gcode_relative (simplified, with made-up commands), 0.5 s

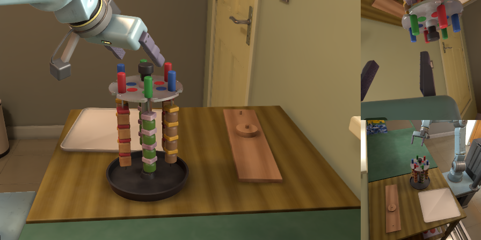R 445 -62 331, 42 56 -71, -80 60 0, 72. Base. Camera 471 -729 510, 11 90 -42, 99 -11 2

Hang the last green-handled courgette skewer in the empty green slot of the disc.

M2
